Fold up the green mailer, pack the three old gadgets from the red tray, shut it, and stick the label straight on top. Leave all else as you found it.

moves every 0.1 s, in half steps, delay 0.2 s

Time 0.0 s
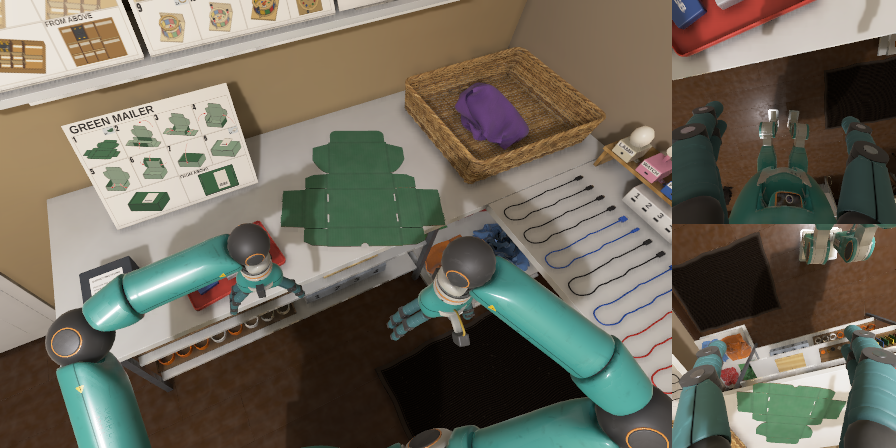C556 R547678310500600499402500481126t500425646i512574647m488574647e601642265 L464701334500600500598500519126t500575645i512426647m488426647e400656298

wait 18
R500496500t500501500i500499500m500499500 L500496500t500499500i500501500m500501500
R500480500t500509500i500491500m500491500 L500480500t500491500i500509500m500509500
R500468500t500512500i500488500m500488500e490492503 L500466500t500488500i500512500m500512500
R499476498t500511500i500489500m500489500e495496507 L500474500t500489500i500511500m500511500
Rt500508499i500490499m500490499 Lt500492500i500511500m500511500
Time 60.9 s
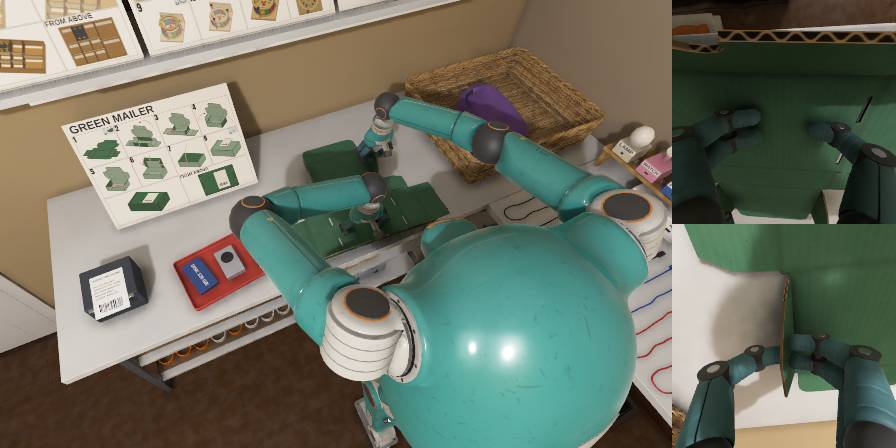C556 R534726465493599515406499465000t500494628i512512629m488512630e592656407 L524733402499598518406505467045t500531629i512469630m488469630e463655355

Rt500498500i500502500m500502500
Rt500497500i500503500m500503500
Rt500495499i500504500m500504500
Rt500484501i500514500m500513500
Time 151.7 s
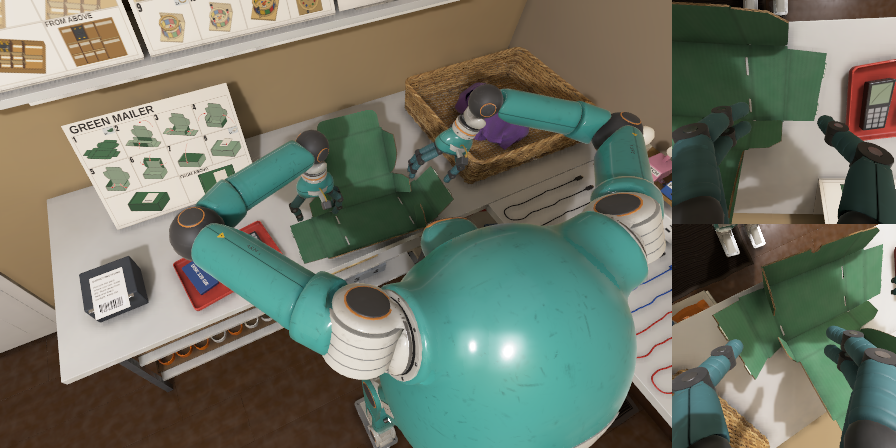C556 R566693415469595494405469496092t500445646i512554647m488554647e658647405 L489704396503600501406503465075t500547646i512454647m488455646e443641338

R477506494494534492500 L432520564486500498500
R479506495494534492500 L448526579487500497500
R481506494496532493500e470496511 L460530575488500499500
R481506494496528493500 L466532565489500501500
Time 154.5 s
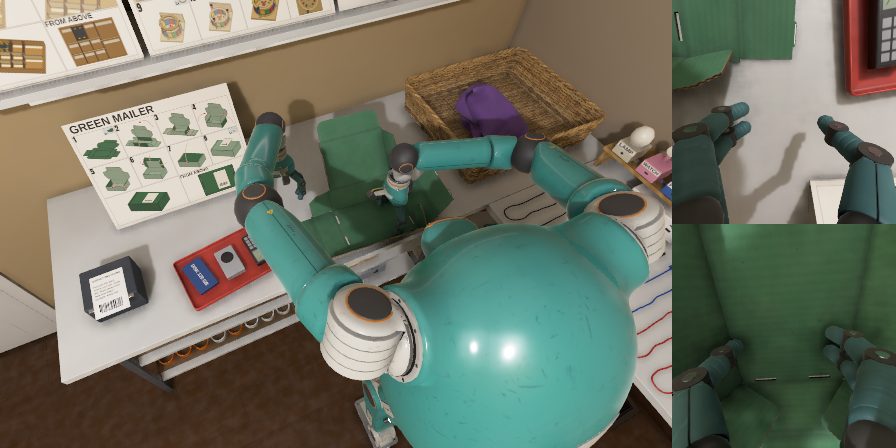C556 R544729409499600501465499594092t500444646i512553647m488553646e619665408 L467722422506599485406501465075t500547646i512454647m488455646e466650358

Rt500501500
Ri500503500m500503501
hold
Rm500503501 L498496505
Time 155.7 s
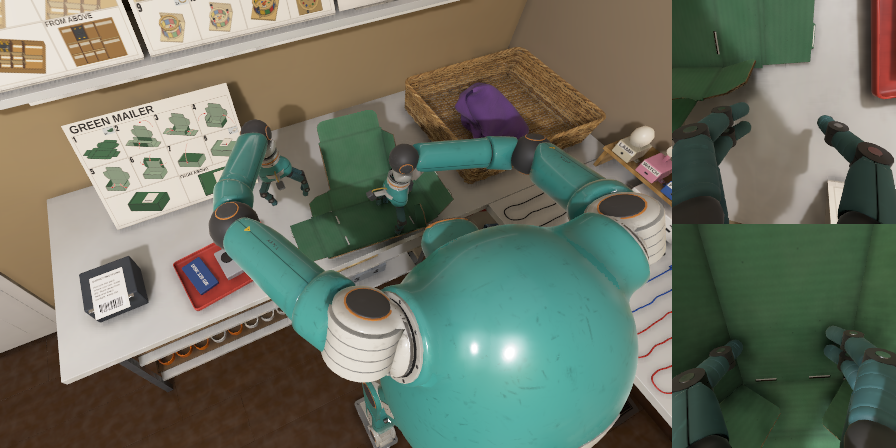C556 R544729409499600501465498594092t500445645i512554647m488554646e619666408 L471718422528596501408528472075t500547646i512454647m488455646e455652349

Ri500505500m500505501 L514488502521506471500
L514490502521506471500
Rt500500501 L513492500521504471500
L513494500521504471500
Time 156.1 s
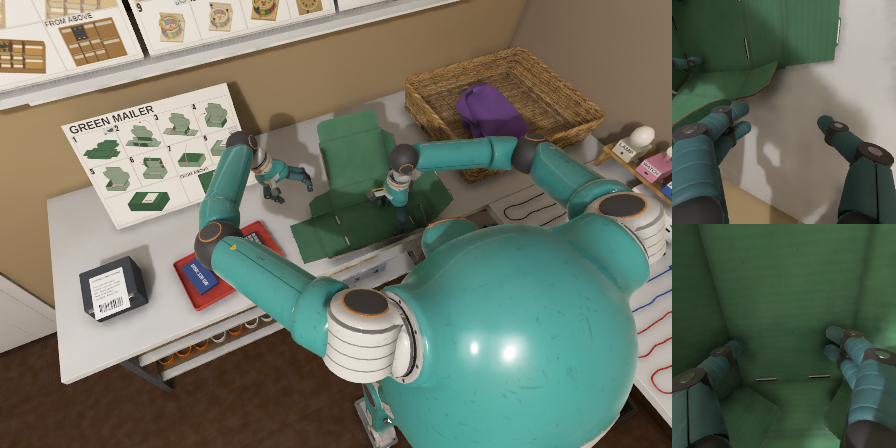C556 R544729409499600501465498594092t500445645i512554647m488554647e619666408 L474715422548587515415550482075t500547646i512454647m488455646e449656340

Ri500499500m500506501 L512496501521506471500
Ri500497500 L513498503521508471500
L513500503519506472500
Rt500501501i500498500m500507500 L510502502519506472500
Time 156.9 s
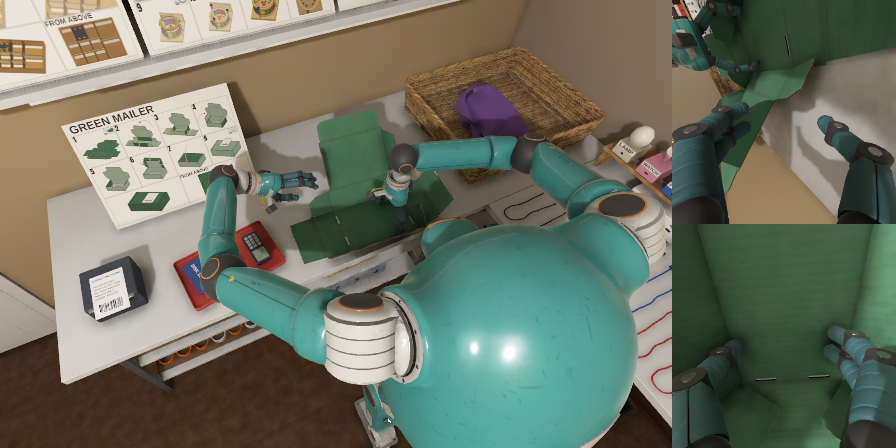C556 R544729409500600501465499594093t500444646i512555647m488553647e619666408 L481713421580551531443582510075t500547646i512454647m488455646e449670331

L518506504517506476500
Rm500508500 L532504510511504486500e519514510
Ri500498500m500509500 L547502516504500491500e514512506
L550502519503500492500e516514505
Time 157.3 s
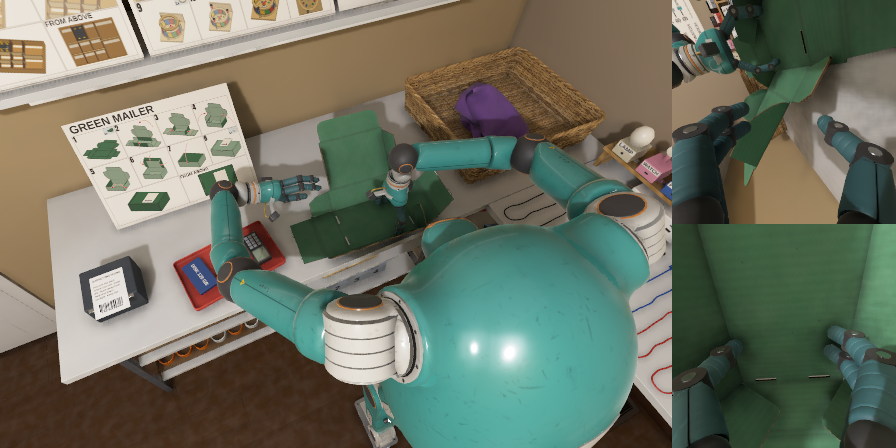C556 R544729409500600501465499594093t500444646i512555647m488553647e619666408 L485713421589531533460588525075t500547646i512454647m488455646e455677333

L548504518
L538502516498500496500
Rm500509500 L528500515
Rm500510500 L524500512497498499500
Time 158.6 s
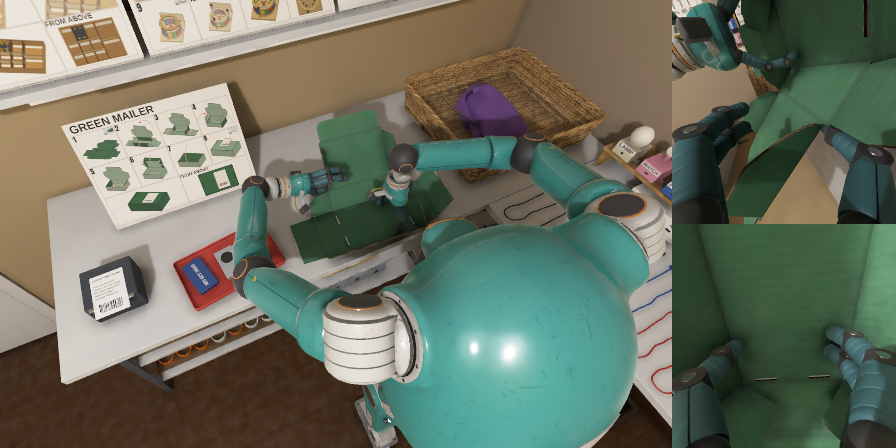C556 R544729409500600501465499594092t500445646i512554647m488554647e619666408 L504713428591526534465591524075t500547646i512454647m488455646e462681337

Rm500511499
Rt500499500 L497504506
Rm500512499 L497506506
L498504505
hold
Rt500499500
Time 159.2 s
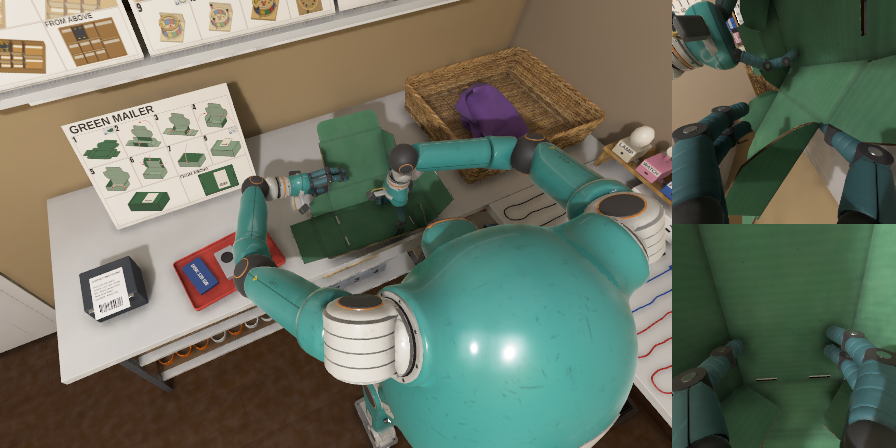C556 R544729409500600501465499594092t500445646i512554647m488554647e619666408 L504713428591526534465591524075t500547646i512454647m488455646e462681337

hold
L498500505492498497500
Rm500512499 L497494511478494493500
R502532499 L494492514470490491500
L494496514467488488500
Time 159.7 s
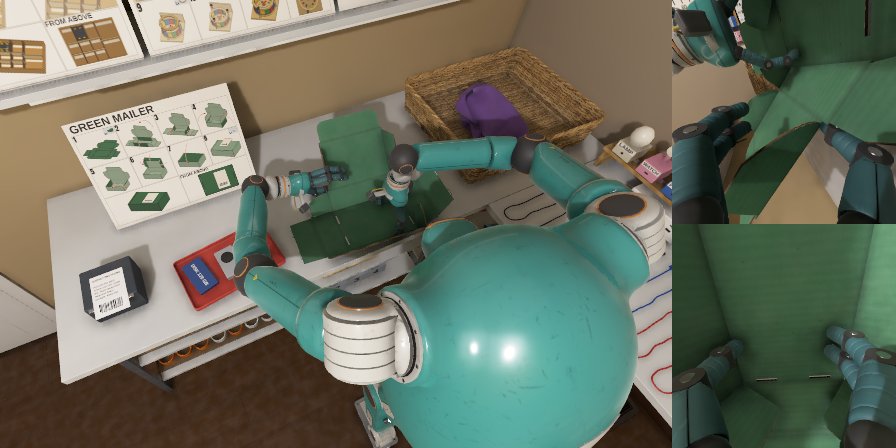C556 R544729409500600501465499594092t500445645i512555647m488554647e619666408 L503712429591526534467593516075t500547646i512454647m488455646e462680338

L495500516467486488500
Rm500512499 L496502518467486488500e500488509
L495504516469488489500
Rt500499501m500512499 L493504513478490491500
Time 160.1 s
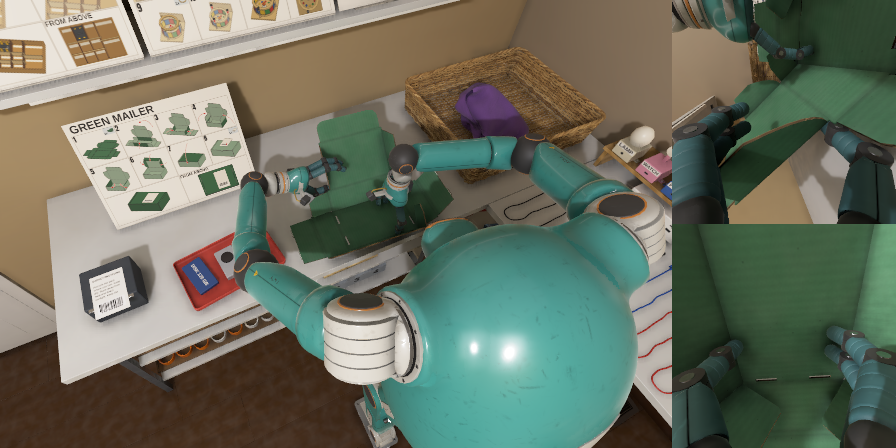C556 R544729409500600501465499594093t500445645i512555646m488554646e619666408 L503711432590526536475597493075t500547646i512454647m488455646e462679339

L496504509482492491500
Rt500499501 L496502509483492493500
Rt500499501 L496502509483492493500
Rt500501501i500501501m500501500 L496502509483492493500
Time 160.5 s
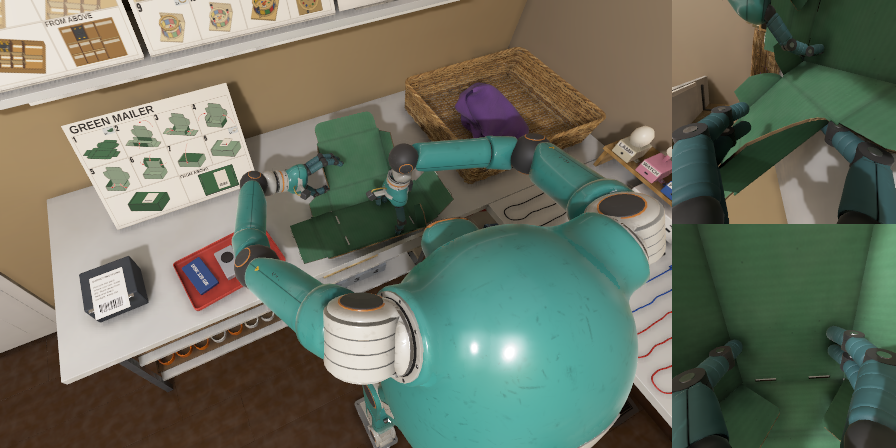C556 R544729410500600501465499594097t500444645i512554646m488562646e619666408 L501711434589525538483596476076t500547646i512454647m488454646e463678341

Rt500506501i500498502m500494502 L497504508483492493500
Rt500510501i500495502m500490502 L497504508483492493500t500497500
Rt500514501i500492502m500488502 L496504509480490492500
Rt500518500i500489501m500486502 L494506510474486489500m500500501
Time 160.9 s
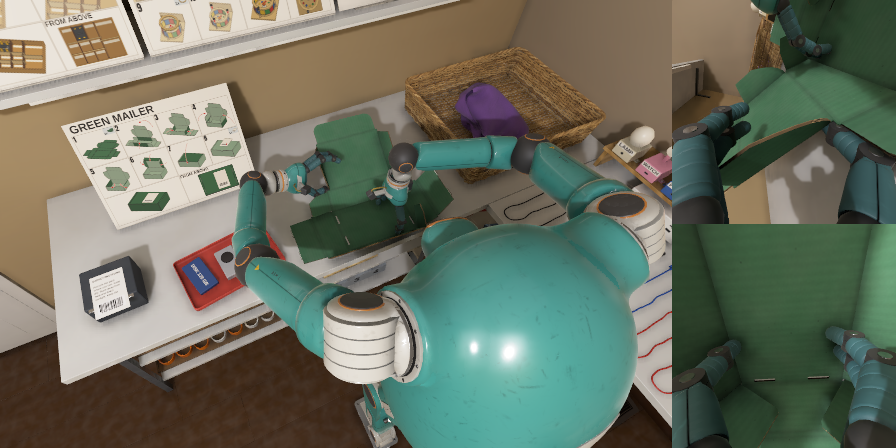C556 R544729410499600500465499594099t500443645i512553646m488564646e619666408 L501712435588526540490593463077t500548646i512454647m488454646e463677341

L492506511471486488500
L494506510473488487500t500498500
Rt500514501i500491501m500489502 L496504509476490488500t500495500i500503500m500504500
Rt500511501i500493501m500491501 L497504508479492490500t500492500i500505500m500507500
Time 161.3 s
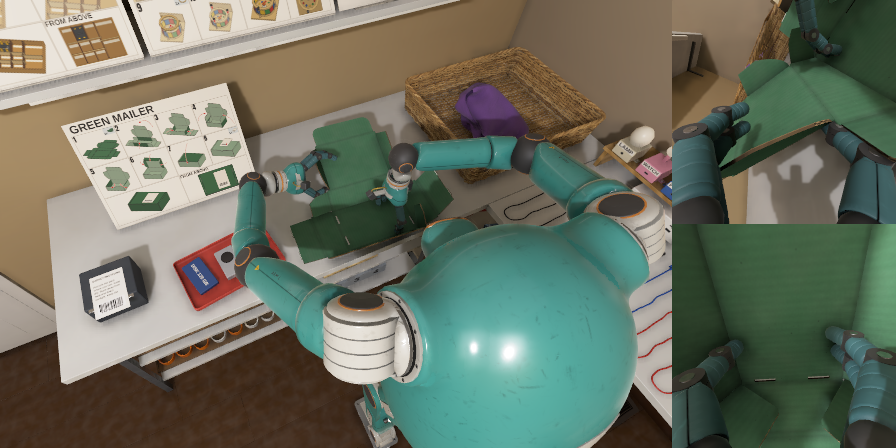C556 R544729410499600501465499594094t500446645i512552646m488561646e619666408 L499713437586526544501585447077t500548646i512454647m488454647e463678341

Rt500507501i500496501m500493501 L498504505485494492500t500490499i500506499m500508499
Rt500505501i500498501m500494501 Lt500495500i500503500m500504500
Rt500503501i500499501m500496501 Lt500498500i500499500m500500499
Rt500502501i500500501 Lt500501500m500498500
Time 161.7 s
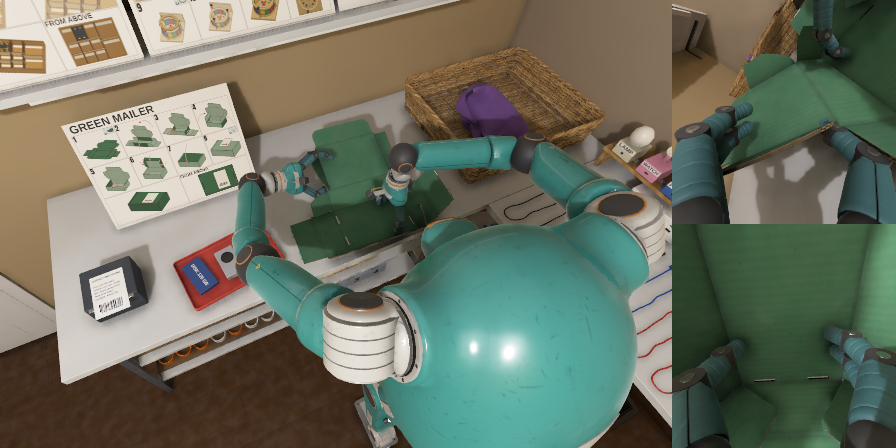C556 R543729410499600501465499594092t500447645i512551646m488560646e619666408 L498713438585526546510578438068t500544645i512459647m488459646e463677342

Rt500501501i500501501m500497501 Lt500501500
Rt500500501i500502501m500498501 Li500498500m500498500
Lm500498500
Rt500499501 Lt500501500
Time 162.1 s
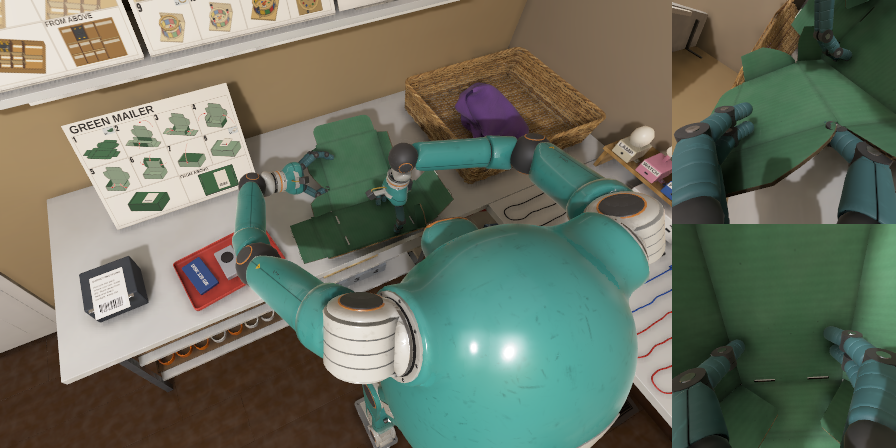C556 R543729410499600501465499594092t500447645i512551646m488560646e619666408 L498713438585525546510578438069t500544645i512458647m488458646e463677342

hold
Ri500503501m500499501 Li500499500m500499500
Rm500499500 L502506504489498497500t500502500
Rt500498500 L501508506478496493500
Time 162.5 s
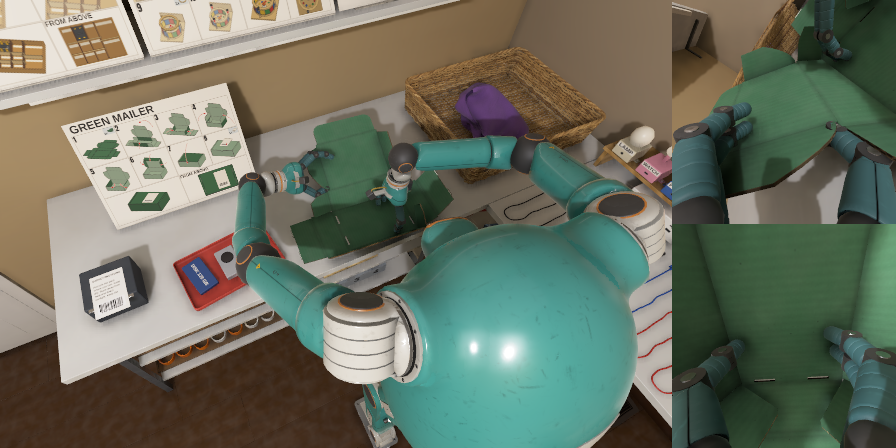C556 R543729410499600501465499594092t500447645i512551646m488560646e619666408 L498713438585525546510578438070t500544645i512456647m488456646e463677342

L501510506472496490500
L501512506469494489500i500499500m500499500
L501512506469494487500
L503512505467492488500
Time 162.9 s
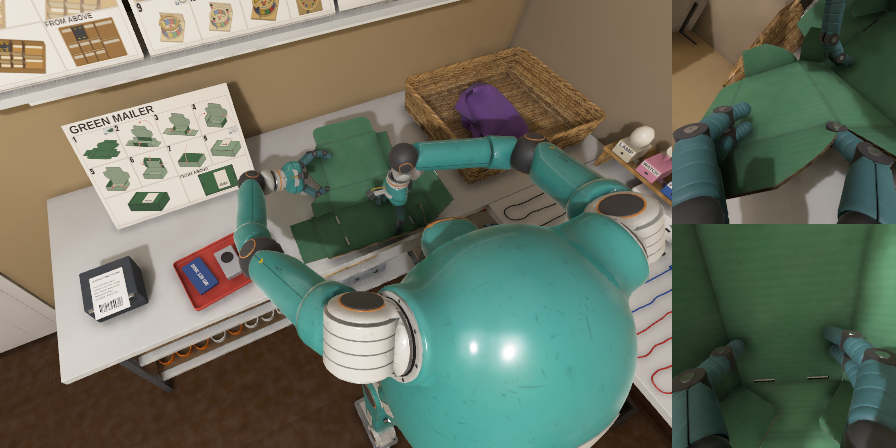C556 R543729410499600501465499594092t500446645i512551646m488560646e619666408 L498714439586528544517565426071t500544645i512456647m488456646e465675345

L504512507469492487500
L504512507470492486500
L504510507471492488500
L504510507474494489500
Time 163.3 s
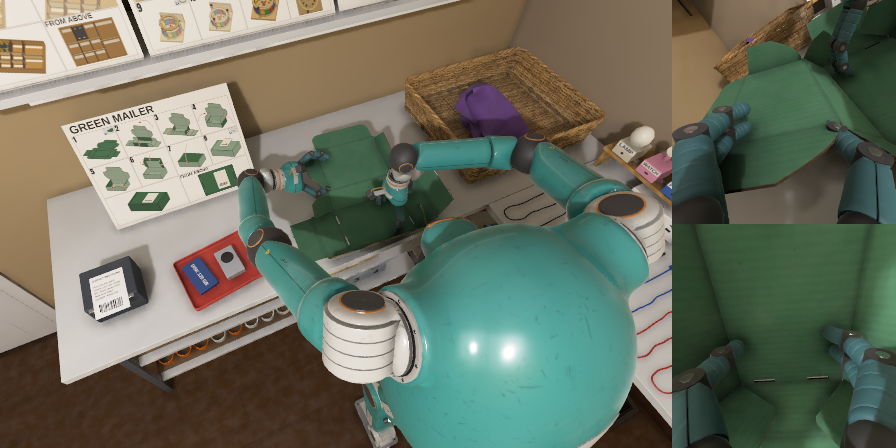C556 R543729410499600501465499594092t500446645i512551646m488560646e619666408 L497716440586529542525548416072t500545645i512455647m488455646e469673349

L505508506481494490500
L507504505487496493500
Le500500500
L505500506
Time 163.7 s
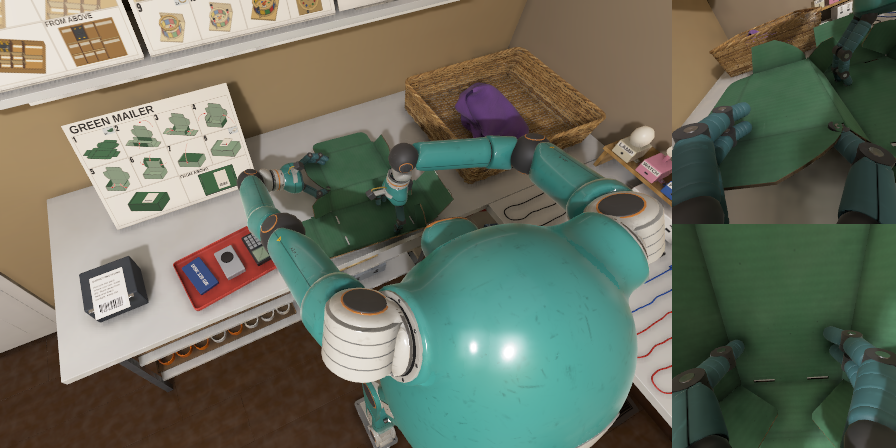C556 R543729410499600501465499594092t500446645i512551646m488560646e619666408 L497718440587529540530533411074t500547645i512455647m488455646e476670356

hold
hold
L505496504510500502500
L503494501522502507500
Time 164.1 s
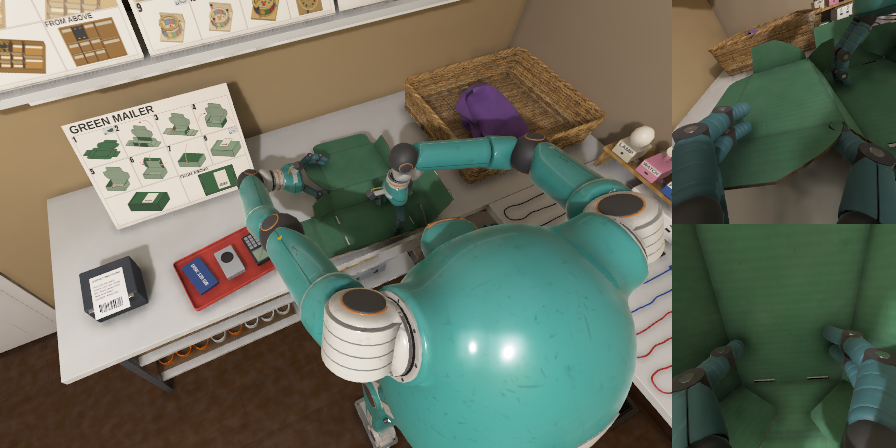C556 R543729410499600501465499594092t500446645i512551646m488560646e619666408 L497718440587529540530533410075t500547645i512455647m488455646e475670355

L500494500526504511500
L497496499526504511500
L496496497528504510500
L495498494529506512500
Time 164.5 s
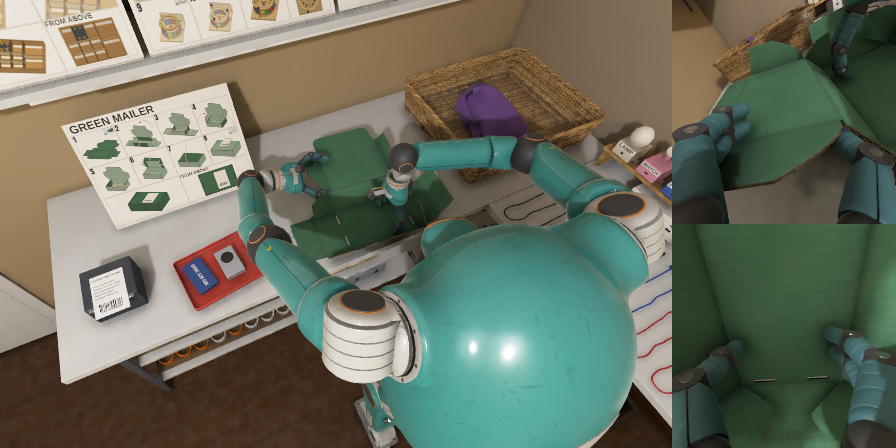C556 R543729410499600501465499594092t500446645i512551646m488560646e619666408 L497716440586528542524549417074t500547645i512455647m488455646e469673350

L495498494529506512500
L494496497529506512500
L495496496529506512500
L494496497528506510500
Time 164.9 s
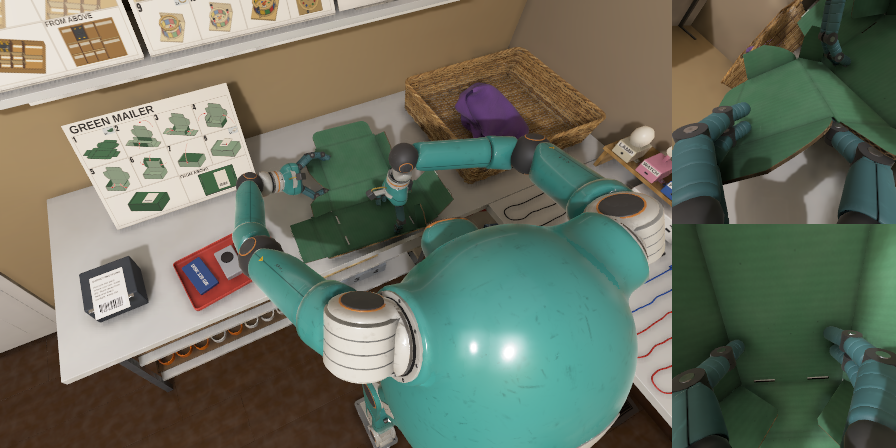C556 R543729410499600501465499594092t500447645i512551646m488560646e619666408 L496715438586527544515568429074t500546645i512455647m488455646e464675345

L487498493524508512500
L484498490523512515500t500501500i500499500
L482500487523512518500
L482498487522512516500
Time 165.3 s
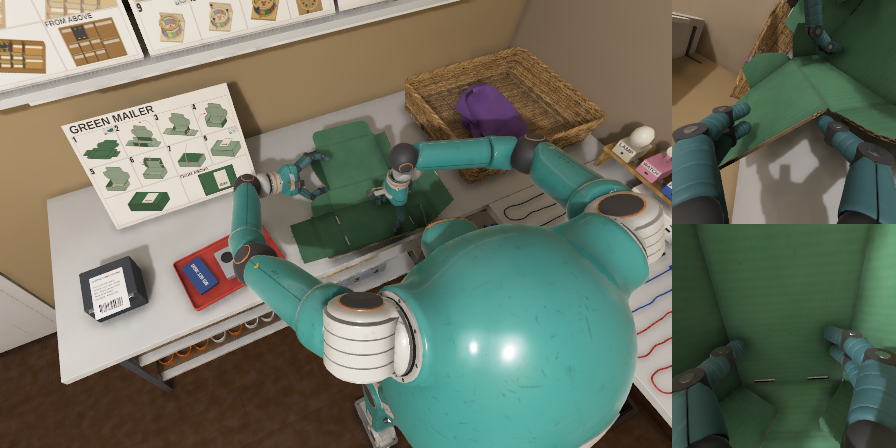C556 R544729410499600501465499594092t500447645i512551646m488560646e619666408 L494714437585527545504582444074t500546645i512455647m488455646e462677342

L482500487523512515500
L480500488522512516500
L471498488512512523500e477476494
L462496488507512530500
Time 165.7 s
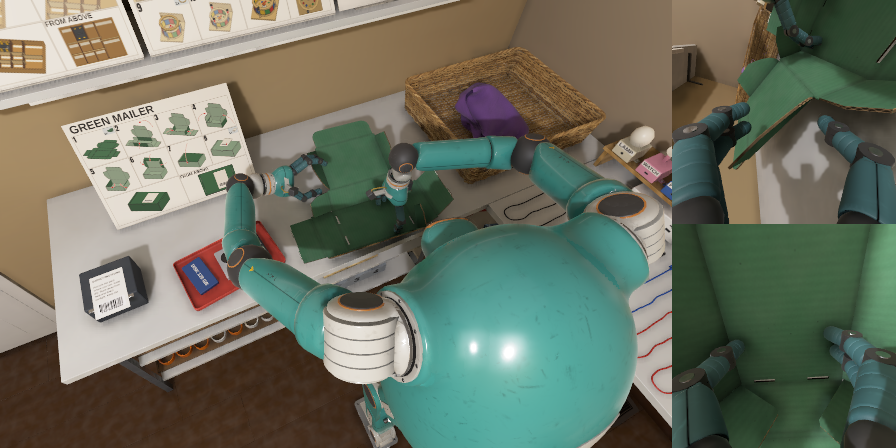C556 R544729410499600501465499594092t500447645i512551646m488560646e619666408 L491713433586530542488591459075t500547645i512455647m488455646e460676340

L460496489503512532500
L462500488501512533500
L464500492499512532500
L467504492496510531500
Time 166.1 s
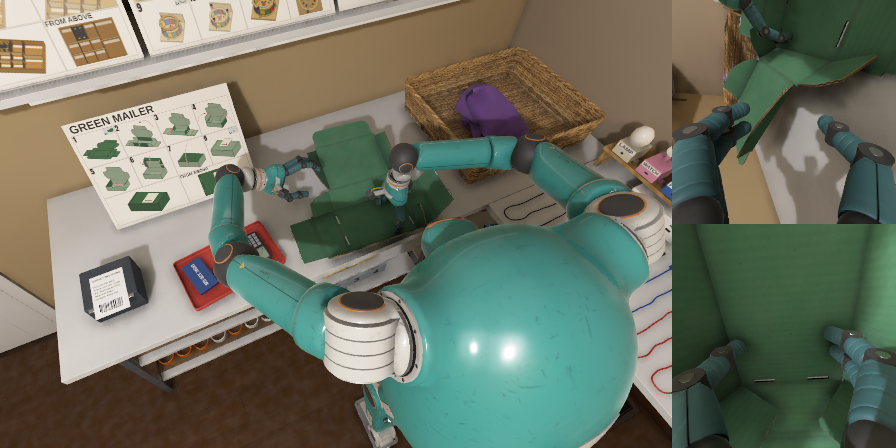C556 R544729410499600501465499594092t500447645i512551646m488560646e619666408 L483713430581547536465587466075t500547645i512455647m488455646e454670338

L476506497492510531500
L483506498487508531500
L486506498484508531500
L484508499484508531500
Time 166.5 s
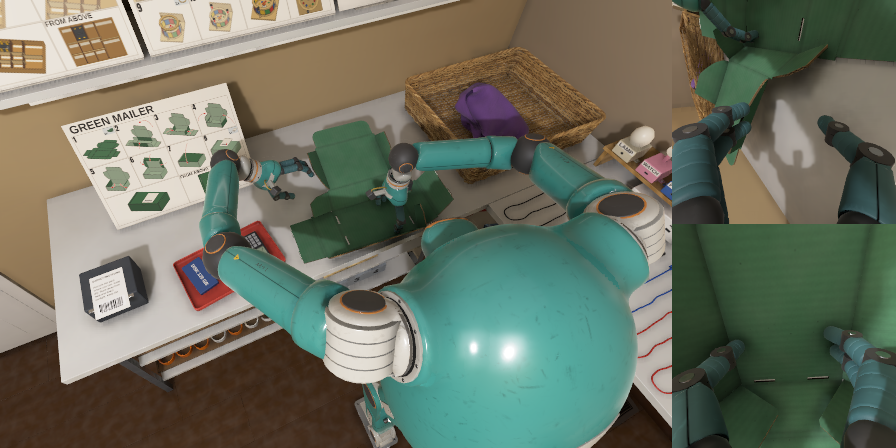C556 R543729410499600501465499594092t500447645i512551646m488560646e619666408 L477713428569567528442574466075t500547645i512455647m488455646e451663339

L485510501484508531500
L487510500485508532500e513466529
L487510500485508532500e517466529
L487510500484508531500e523474531
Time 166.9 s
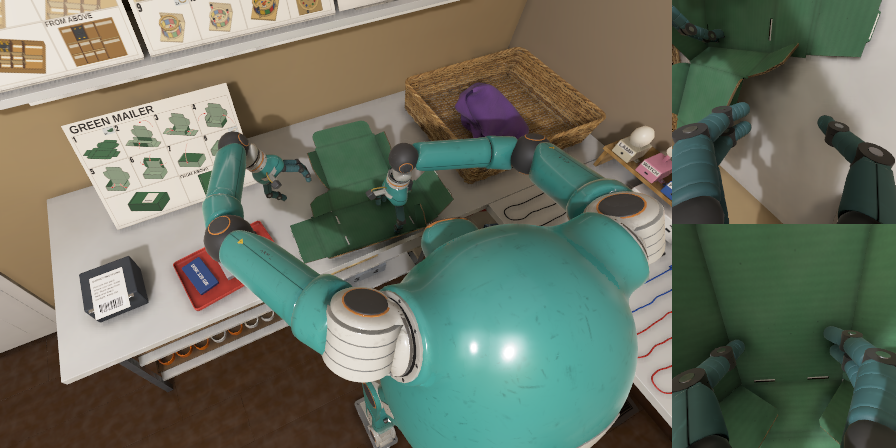C556 R543729410499600501465499594092t500447645i512551646m488560646e619666408 L474716427553583515425554462075t500547645i512455647m488455646e452656344

L487512500484506531500
L487512500484506531500
L488510502484508531500
L488512502485508532500
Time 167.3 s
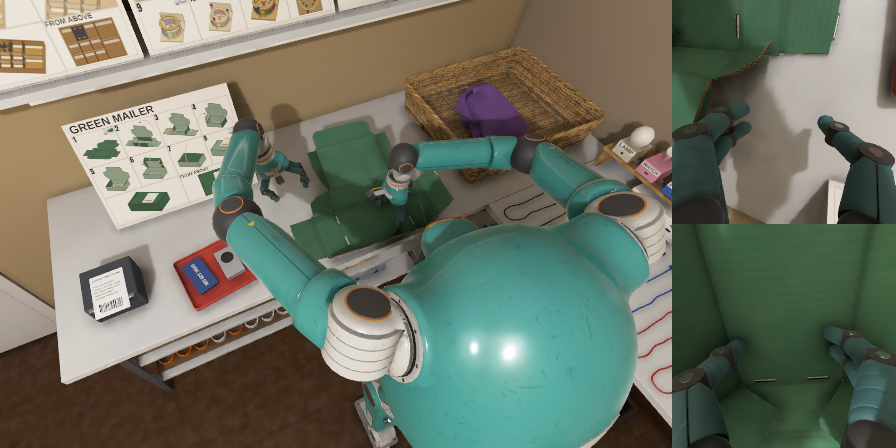C556 R543729410499600501465499594092t500447645i512551646m488560646e619666408 L470718426532595502413531462075t500547645i512455647m488455646e457650351

L487512500485508532500
L487512500485508528500
L492506502491504518500
hold
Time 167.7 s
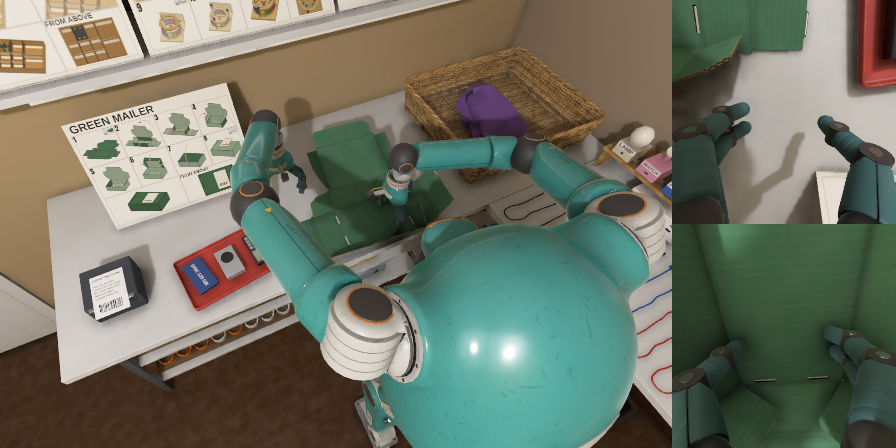C556 R543729410499600501465499594092t500447645i512551646m488560646e619666408 L467720425509599490407505465075t500547645i512455647m488455646e464648358

L499502503
hold
hold
hold
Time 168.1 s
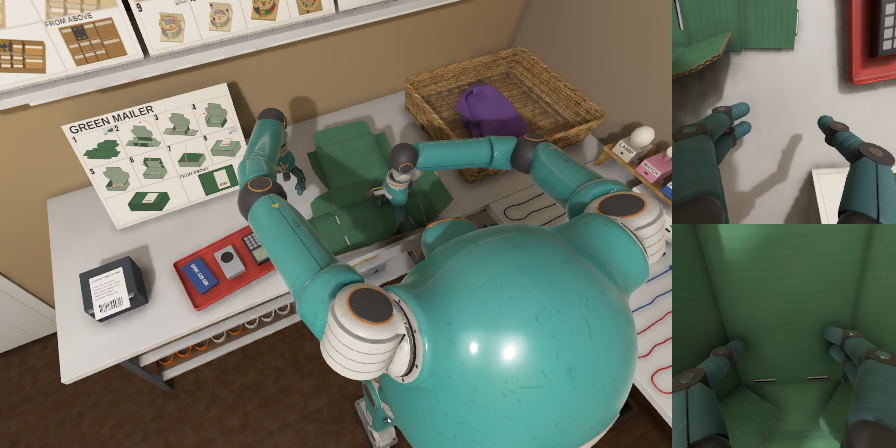C556 R543729410499600501465499594092t500447645i512551646m488560646e619666408 L466721425504599487406499466075t500547645i512455647m488455646e468648360

hold
L500502500
hold
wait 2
L517530498495500498500
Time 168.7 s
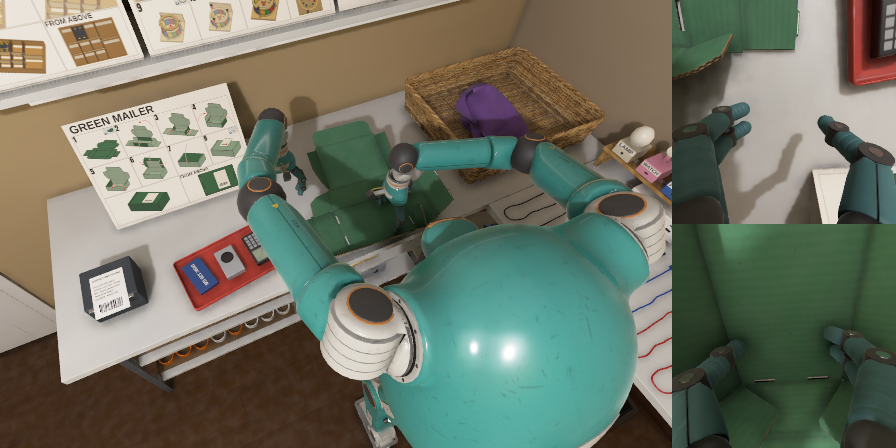C556 R543729410499600501465499594092t500447645i512551646m488560646e619666408 L467720425504599488406500466075t500547645i512455647m488455646e467648360

L533552490491500496500
L536542474
L528514458497500499500
L525502449e438488462
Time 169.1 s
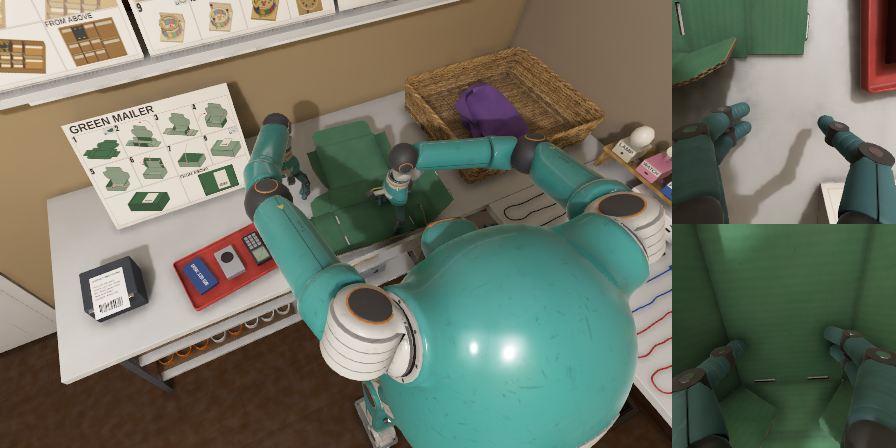C556 R543729410499600501465499594092t500447645i512551646m488561646e619666408 L471726424506599484406500466075t500547645i512455647m488455646e471651361

L526502450
L526502459
L525502469
L522502473
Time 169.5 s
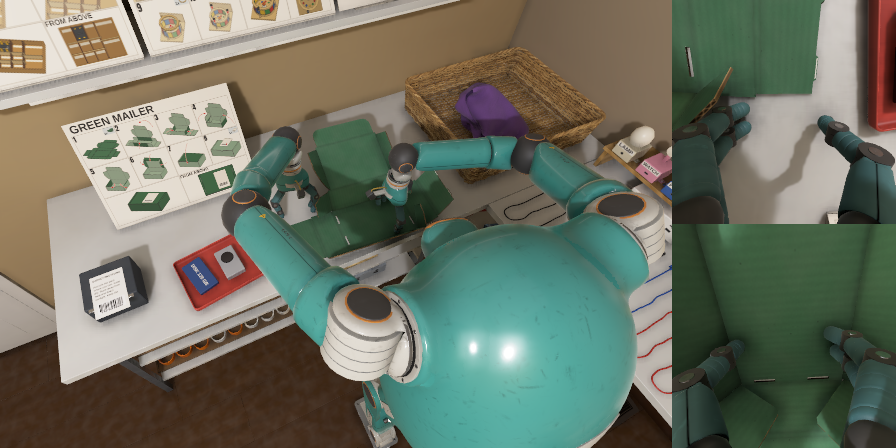C556 R543729410499600501465499594092t500447645i512551646m488560646e619666408 L478728412506598483406500466075t500547645i512455647m488455646e458650352

L519502476
L511502486
hold
hold
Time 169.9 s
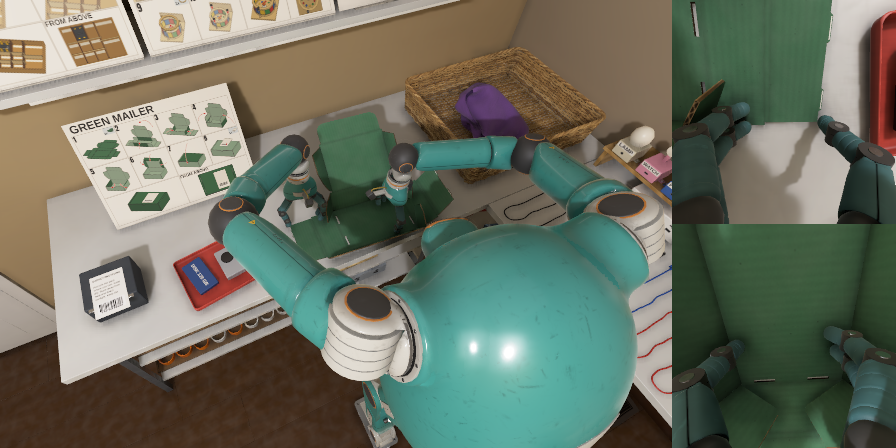C556 R543729410499600501465499594092t500447645i512551646m488560646e619666408 L482727406506598483406500466075t500547645i512455647m488455646e454650349

hold
hold
L513502495500500500500
L526502489
L531502486
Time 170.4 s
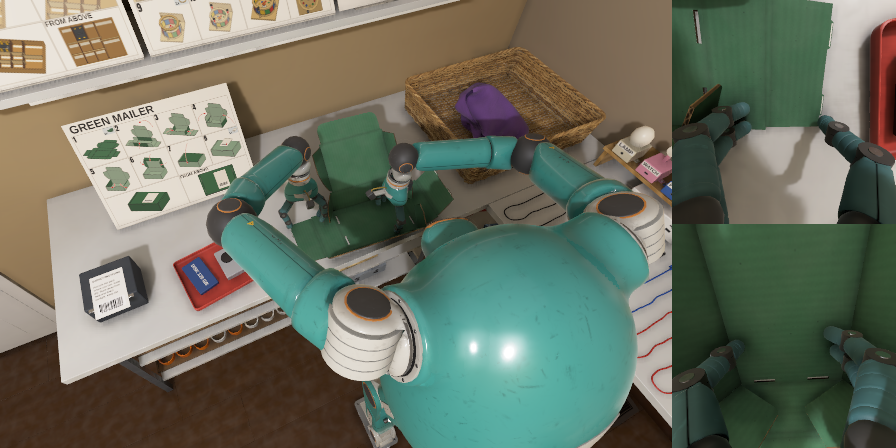C556 R543729410499600501465499594092t500447645i512551646m488560646e619666408 L483727406506598483406500466075t500547645i512455647m488455646e454650349

L534502487
L545502495
L556502503
L551502512m500499500
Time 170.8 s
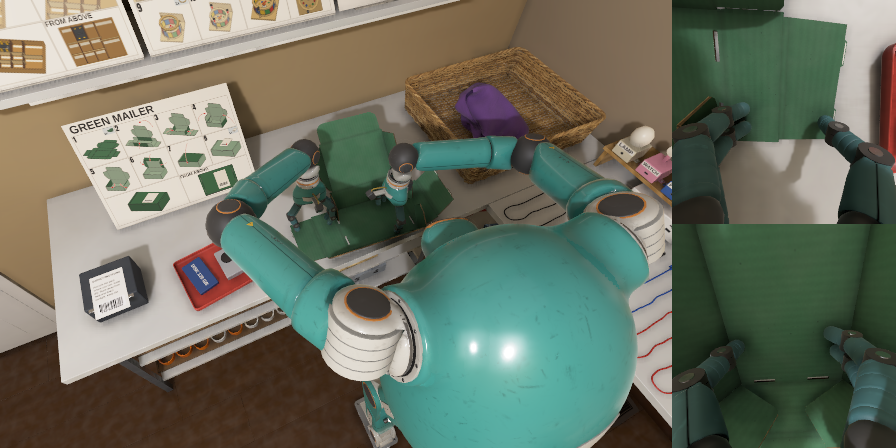C556 R543729410499600501465499594092t500447645i512551646m488560646e619666408 L489727403506598483406500466075t500547645i512455647m488455646e454650349

L538502516
L529502521
L524502528m500498500
L514502536e531496525
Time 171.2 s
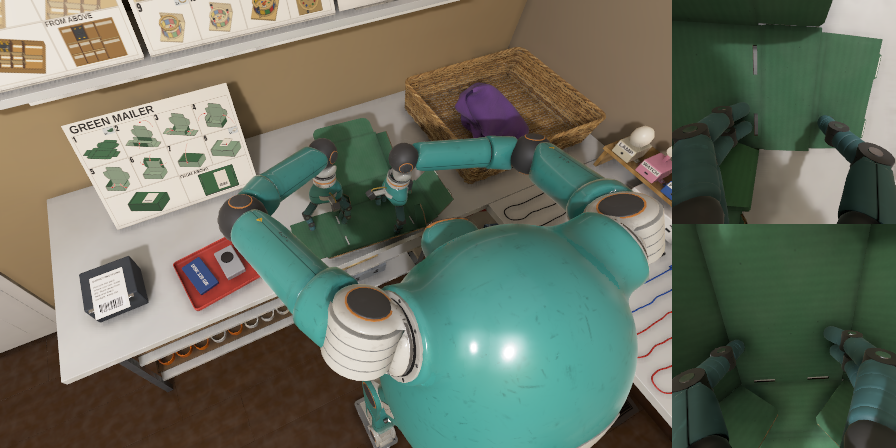C556 R543729410499600501465499594092t500447645i512551646m488560646e619666408 L499727405506598483406500466074t500547645i512455647m488456646e459652353

L503496532e523490518
L489472497505500502500m500498501
L480446456509500504500
L476430440511498503500
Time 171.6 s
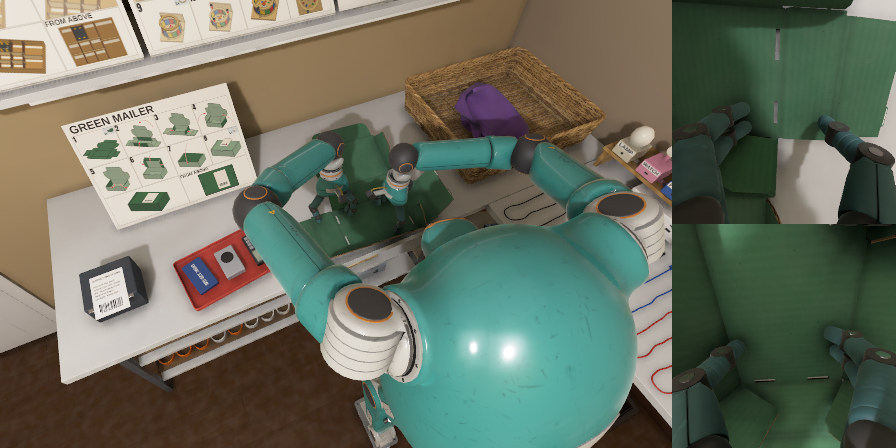C556 R543729410499600501465499594092t500447645i512551646m488560646e619666408 L503727411506598483406500466075t500547645i512455647m488455646e465651358

L478424444510498502500
L478432439508500503500m500501500
L478450428506500503500m500501499
L479476416506500503500
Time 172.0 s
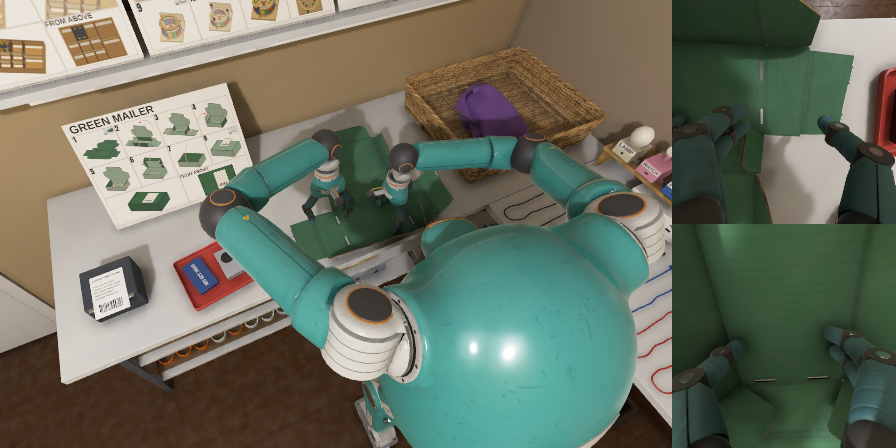C556 R543729410499600501465499594092t500447645i512551646m488560646e619666408 L499712400504600491406500465076t500547645i512455647m488453647e451642348

L481498406505500502500
L485512402505500502500e457486430
L490518406
L494528411500500500500
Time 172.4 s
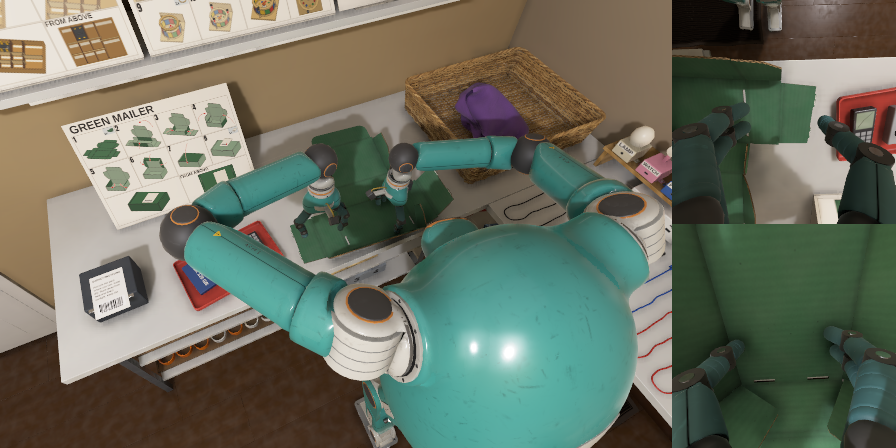C556 R543729410499600501465499594092t500447645i512551646m488560646e619666408 L495706382501600498406500465075t500547645i512455647m488454646e440636333

L498536418
L499524451
hold
L499502503
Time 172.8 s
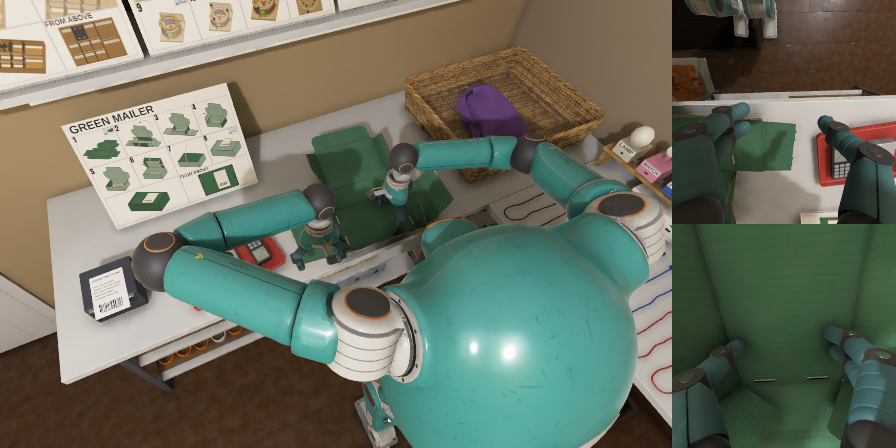C556 R543729410499600501465499594092t500447645i512551646m488560646e619666408 L494712361500600500406500465075t500547645i512455647m488454646e434636320

hold
L499504503
L501522502
L503544501
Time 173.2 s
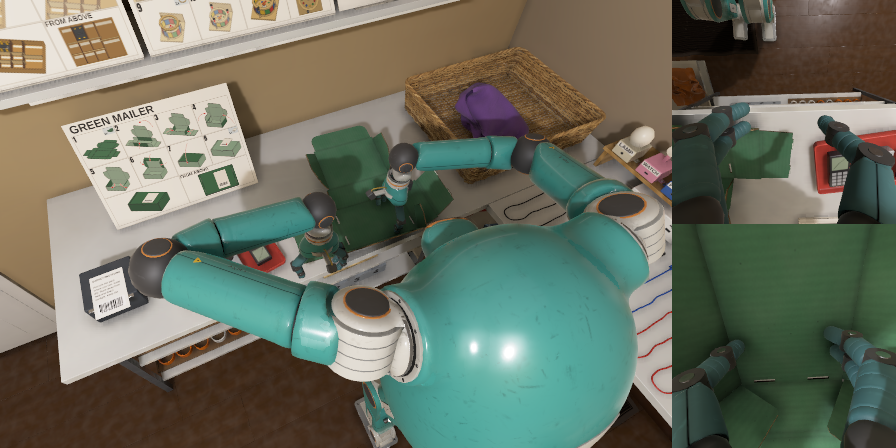C556 R543729410499600501465499594092t500447645i512551646m488561646e619666408 L494713359500600499406500465075t500547645i512455647m488454646e434637319

L503552501
L502550504502500499500
L504544516504502500500
L505536531508500503500
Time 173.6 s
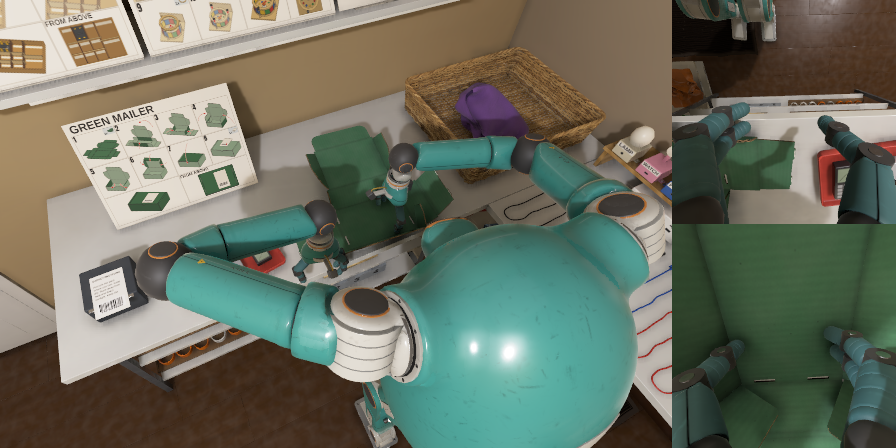C556 R543729410499600501465499594092t500447645i512551646m488561646e619666408 L494721359500600499406500465075t500547645i512455647m488454646e435643320

L501520540509500504500
L493506547508500503500
L487500549508500503500
L490502550509500504500
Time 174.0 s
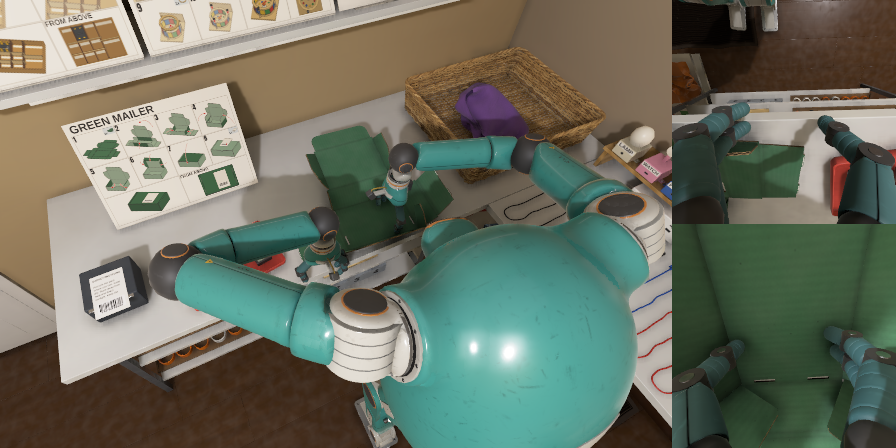C556 R543729410499600501465499594092t500447645i512551646m488561646e619666408 L495727365499600504406500466075t500547645i512455647m488454646e436647323

L495502555513500504500
L497502556515500503500e510500520
L498502535
L499502512503500501500
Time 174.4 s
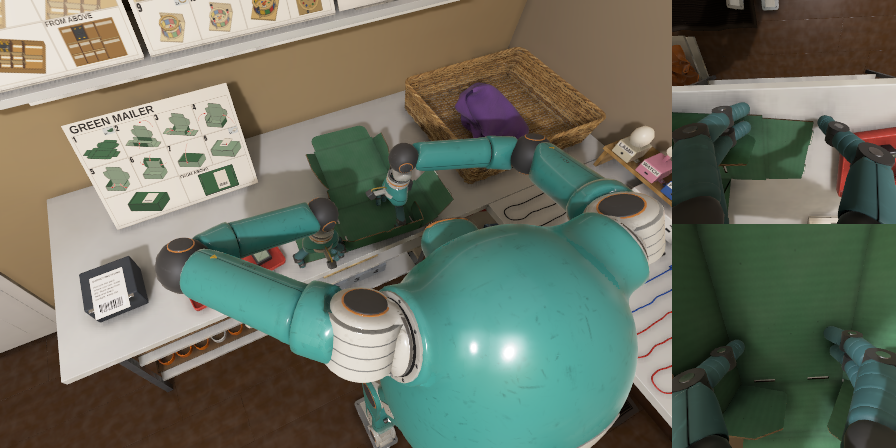C556 R543729410499600501465499594092t500447645i512551646m488561646e619666408 L493727376496599512406500466075t500547645i512455647m488454646e438648326

Lm500500501
hold
L499502503
hold
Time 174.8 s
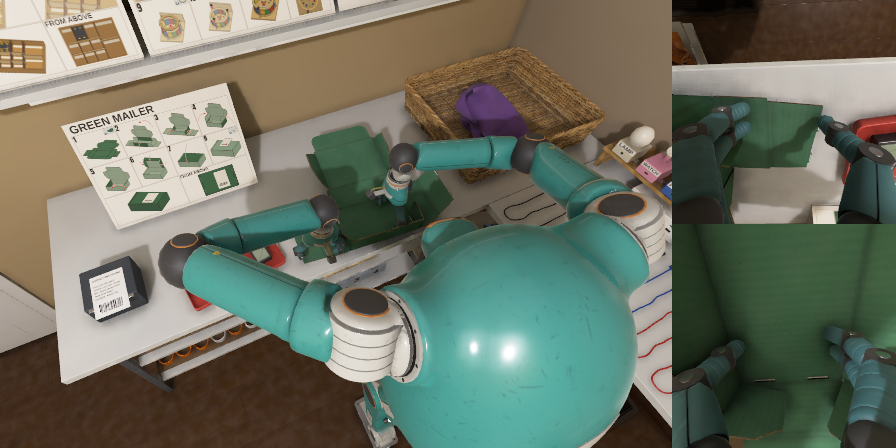C556 R543729410499600501465499594092t500447645i512551646m488560646e619666408 L492727380495599516406501466075t500547645i512455647m488454647e439647328

L500502504
L510502524498498501500m500500499
L524502546
L538502552500498500500m500500499
